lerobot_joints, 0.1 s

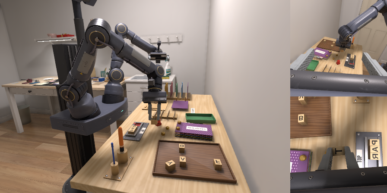R joints -12 43 15 98 118 -75 136, 484 -164 866, 13 -50 -86, -97 -23 -1, 27. L joints 37 1 3 111 61 88 60, 387 228 1102, 36 -92 -16, -93 -38 4, 110. Torso joints 437. Base. Camera 719 -820 1172, -37 88 -28, 93 38 -4
{"right_j1.pos": -11.9, "right_j2.pos": 42.6, "right_j3.pos": 14.7, "right_j4.pos": 98.1, "right_j5.pos": 118.3, "right_j6.pos": -74.8, "right_j7.pos": 136.5, "right_grip.pos": 25, "left_j1.pos": 36.6, "left_j2.pos": 0.9, "left_j3.pos": 2.6, "left_j4.pos": 111.3, "left_j5.pos": 60.9, "left_j6.pos": 87.8, "left_j7.pos": 60.0, "left_grip.pos": 100, "t1.pos": 436.9, "forward.pos": 0.0, "left.pos": 0.0, "turn_left.pos": 0.0}

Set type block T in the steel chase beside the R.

{"right_j1.pos": -14.8, "right_j2.pos": 39.7, "right_j3.pos": 15.4, "right_j4.pos": 106.1, "right_j5.pos": 121.6, "right_j6.pos": -75.3, "right_j7.pos": 145.0, "right_grip.pos": 21, "left_j1.pos": 36.6, "left_j2.pos": 0.9, "left_j3.pos": 2.6, "left_j4.pos": 111.3, "left_j5.pos": 60.9, "left_j6.pos": 87.8, "left_j7.pos": 60.1, "left_grip.pos": 100, "t1.pos": 436.9, "forward.pos": 0.1, "left.pos": 0.1, "turn_left.pos": 0.0}
